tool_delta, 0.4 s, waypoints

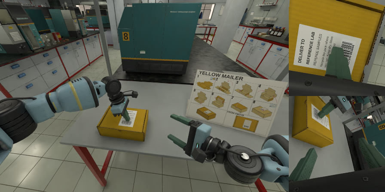R 110 356 273, -66 22 72, 6 -94 34, 80. L -90 452 404, 26 96 -3, -14 0 -99, 0. Base. Camera 1394, 0 60 80, 100 0 0

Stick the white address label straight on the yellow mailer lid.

R500500501 L502506490500500500501 B500500500
